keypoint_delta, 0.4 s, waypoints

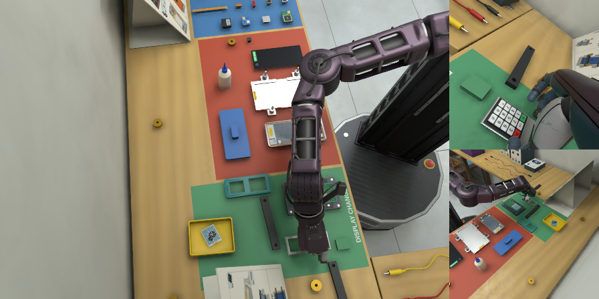R 218 877 112, 16 99 3, 14 0 -99, 33, tips 13 8 92, 13 71 93, 5 37 62, -8 34 55, -18 33 50. Base. Camera 901, -1 93 37, 100 1 0

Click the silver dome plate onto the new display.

R499523499t500500500i500500500m500500499r500500500l500500500 B500500500
